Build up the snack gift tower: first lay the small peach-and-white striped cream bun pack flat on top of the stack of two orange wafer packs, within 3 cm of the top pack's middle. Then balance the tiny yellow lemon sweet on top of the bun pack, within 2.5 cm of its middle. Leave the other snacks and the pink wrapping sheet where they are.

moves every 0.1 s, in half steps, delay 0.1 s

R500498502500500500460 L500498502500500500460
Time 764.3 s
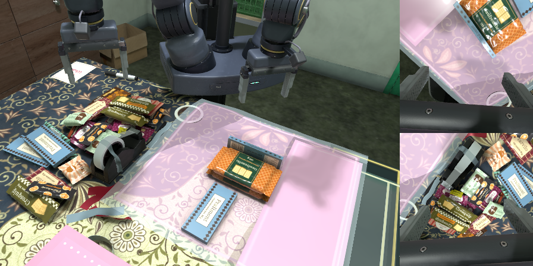C541 R446597407500600500404500473110e458513480 L547610413500600500404500473110e581520477

R498504498500498500460 L492500503500502500460
R493512495500492500460 L477504506500504502460
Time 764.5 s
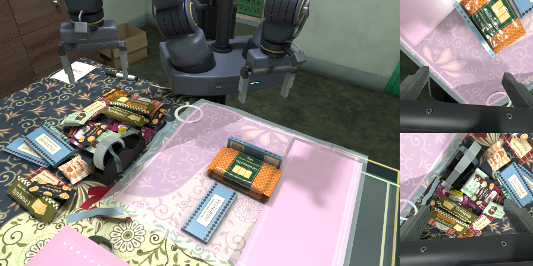C541 R445597407500600500404500473110e458513480 L547610413500600500404500473110e581520477

R483528485500484500500 L452510507501506504500
R473544474498476500460 L426514509499508506460
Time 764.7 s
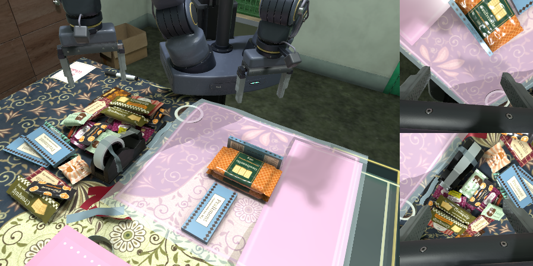C541 R444600405500600500406500467093e458514477 L542611413499600500403499475091e578521476

R466556468500470500500 L404518511499512506462
R461560466500466500500 L397518513499512508500
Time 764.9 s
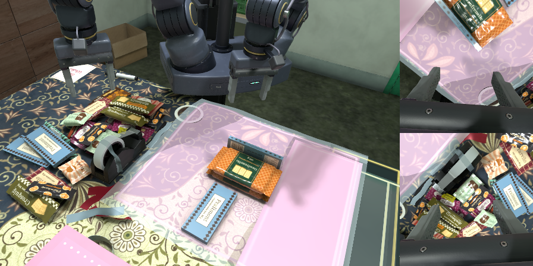C541 R440606401500600500410500457067e457516471 L532613414497600500402497479063e574522474

R459566463498464500500 L391520514499514508500
R459570463498464500500 L391522514499514508500
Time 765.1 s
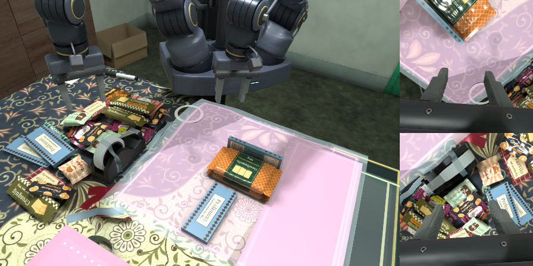C541 R436611398500600500415501448067e456517467 L523615415494600500402494483053e571524473

R461576463498464500500 L389522514499514508500
R463582464498466500500 L390520512500514510500
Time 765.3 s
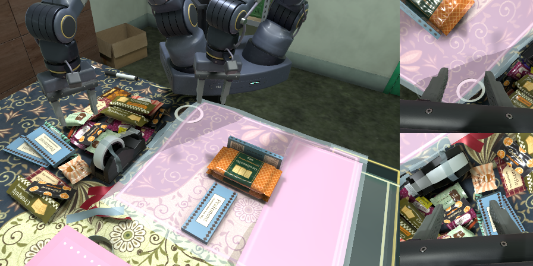C541 R432620394500600500423501437067e454521461 L511617417492600501401492488053e565527471

R468586471498472502500 L391520514500514510500
R478584482498480502500 L391520514498512509500
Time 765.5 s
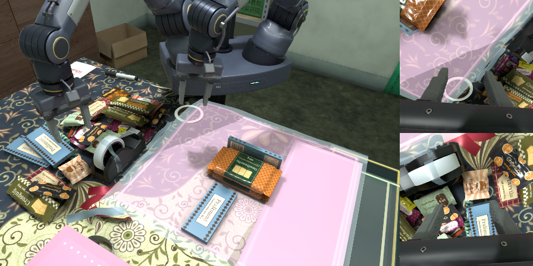C541 R427632389500600500433500426067e449529451 L496620418488599502401488495053e556533468

R490568490500488500500 L391520514498512509500
R495546497 L393522514498514511500
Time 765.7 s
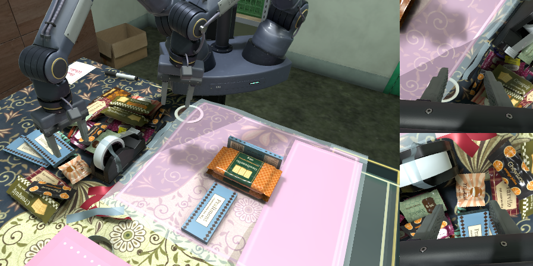C541 R425638388500600500436500423067e448532449 L487622419486599502401486498053e552535467

R500524500 L397528513498514509500
L399538513498512509500
